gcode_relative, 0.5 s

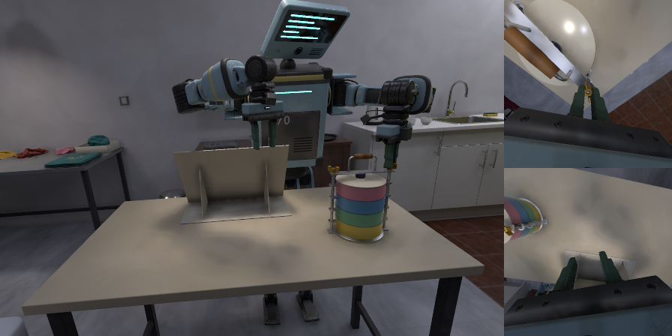R 503 -163 1130, -1 1 -100, 39 -92 -1, 42. L 515 221 1048, 0 0 -100, -54 84 0, 13. Base. Camera 1266 -240 1287, -96 4 -29, 6 100 -5

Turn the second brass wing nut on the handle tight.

T2 G91 G1 X0.0 Y0.0 Z0.0 A0.0 B0.0 C3.2 S42.0
